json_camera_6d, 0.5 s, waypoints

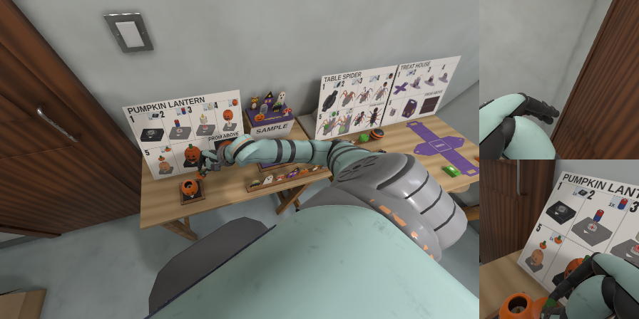R -133 40 556, -46 73 50, -58 -68 45, 3, tips 12 27 105, 13 47 106, 5 37 58. L -437 -17 14, -43 -49 76, 89 -37 27, 81, tips 13 10 103, 18 -89 104, 3 -89 105. Base. Head -32 54. Camera 631, 3 -54 -84
{"right": {"position": [-0.133, 0.040, 0.556], "rotation": [-0.666, 0.086, -0.741, -0.583, -0.680, 0.445], "gripper": 0.003, "thumb": [0.012, 0.027, 0.105], "index": [0.013, 0.047, 0.106], "middle": [0.005, 0.037, 0.058]}, "left": {"position": [-0.437, -0.017, 0.014], "rotation": [-0.151, -0.791, -0.593, 0.889, -0.371, 0.269], "gripper": 0.081, "thumb": [0.013, 0.010, 0.103], "index": [0.018, -0.089, 0.104], "middle": [0.003, -0.089, 0.105]}, "base": [0.000, 0.000, 0.000], "head": [-0.560, 0.948]}

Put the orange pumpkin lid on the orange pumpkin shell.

{"right": {"position": [-0.188, 0.070, 0.567], "rotation": [-0.663, 0.063, -0.746, -0.572, -0.686, 0.450], "gripper": 0.000, "thumb": [0.013, 0.033, 0.104], "index": [0.014, 0.042, 0.104], "middle": [0.005, 0.037, 0.057]}, "left": {"position": [-0.438, -0.017, 0.014], "rotation": [-0.150, -0.790, -0.594, 0.889, -0.370, 0.268], "gripper": 0.081, "thumb": [0.013, 0.010, 0.103], "index": [0.018, -0.089, 0.104], "middle": [0.003, -0.089, 0.105]}, "base": [0.000, 0.000, 0.000], "head": [-0.558, 0.947]}
